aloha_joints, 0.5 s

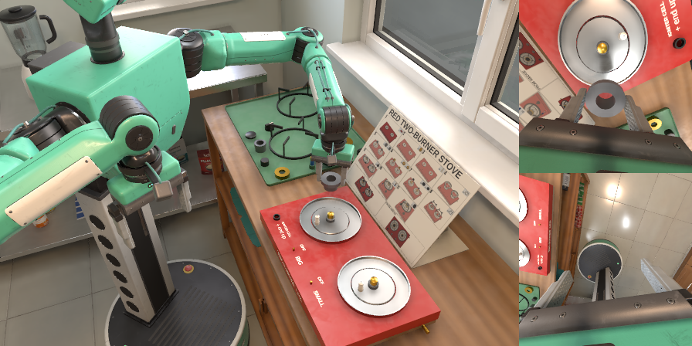R joints 118 65 -88 123 -64 106 -101, 422 -300 482, -1 0 -100, -30 -95 0, 110. L joints 73 54 -86 110 77 -85 -25, 533 268 175, 0 0 -100, -99 -15 0, 60. Torso joints 755. Base. Camera 876 -677 1055, -40 65 -65, 87 49 -6
[1.279, 0.947, -1.499, 1.927, 1.348, -1.477, -0.431, 0.54, 2.051, 1.136, -1.529, 2.149, -1.125, 1.847, -1.755, 1.00, 0.755, 0.000, 0.000, 0.000]

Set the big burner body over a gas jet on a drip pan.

[1.267, 0.770, -1.530, 1.817, 1.312, -1.459, -0.420, 0.45, 2.050, 1.138, -1.530, 2.154, -1.126, 1.844, -1.753, 1.00, 0.757, 0.000, 0.000, 0.000]
